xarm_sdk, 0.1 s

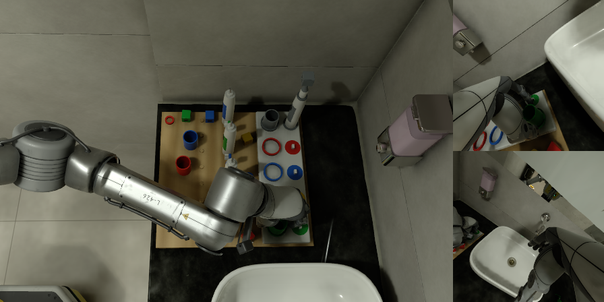R 619 61 388, 0 0 -100, 100 0 0, 104, tips 9 -10 133, 25 112 135, 7 113 135, -11 113 131. L 775 340 58, 1 -3 -100, -98 -19 0, 43, tips 14 -20 134, 26 -79 136, 7 -78 135, -11 -45 63. Camera 622 135 926, 4 39 -92, 100 0 5
right.set_servo_cartesian([618.9, 60.9, 388.3, -179.9, 0.1, 90.0])
right.set_gripper_position(850)
right.move_thumb(8.8, -9.9, 133.1)
right.move_index(24.9, 112.2, 134.9)
right.move_middle(6.5, 112.7, 135.3)
right.move_ring(-11.4, 113.1, 131.4)
left.set_servo_cartesian([775.5, 339.9, 58.5, -179.8, -2.0, -78.9])
left.set_gripper_position(348)
left.move_thumb(13.6, -20.0, 133.8)
left.move_index(25.8, -78.9, 135.7)
left.move_middle(6.9, -78.4, 135.2)
left.move_ring(-10.6, -45.1, 63.2)

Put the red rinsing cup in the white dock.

right.set_servo_cartesian([619.0, 61.0, 388.3, -179.9, 0.1, 90.0])
left.set_servo_cartesian([775.5, 339.9, 58.6, -179.8, -2.0, -78.9])
left.set_gripper_position(375)
left.move_thumb(13.6, -19.7, 133.8)
left.move_index(25.8, -81.2, 135.7)
left.move_middle(6.9, -81.4, 135.2)
left.move_ring(-10.6, -44.4, 69.1)
